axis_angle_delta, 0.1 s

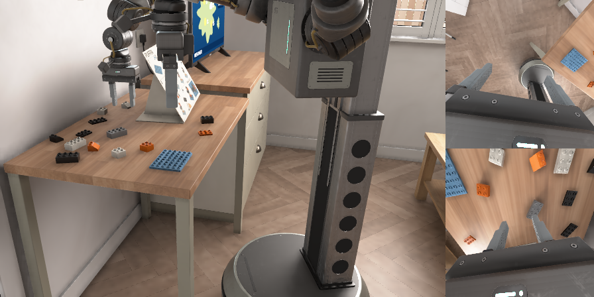R 608 -154 133, -1 0 -100, 96 -28 -1, 50. L 459 371 307, 0 0 -100, 0 -100 0, 110. Base. Camera 470 1136 516, -14 -91 -40, -99 14 2

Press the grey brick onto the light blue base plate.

right position: 2.3 -2.2 -3.1; rotation: -0.01 -0.02 -1.00 19.2
left position: 0.0 0.0 0.0
base: 0.0 0.0 0.0
